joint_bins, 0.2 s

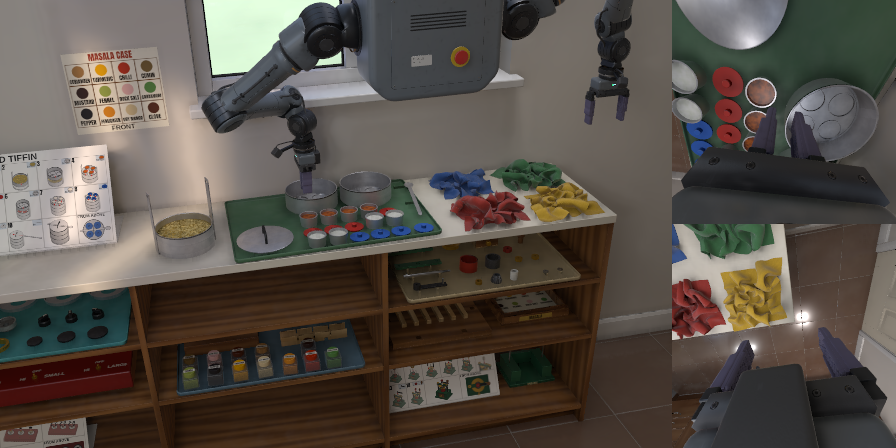R joints 14 123 -70 115 -31 12 96, 167 -627 1125, 0 0 -100, 0 -100 0, 94. L joints 24 51 -54 109 -80 -41 42, 328 264 953, 1 0 -100, 100 2 1, 24. Torso joints 639. Base. Camera -1623 566 1822, 87 -17 -45, -22 -98 -4

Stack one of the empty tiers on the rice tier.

128 128 128 128 128 128 128 255 144 118 108 119 132 129 132 64 128 128 128 128
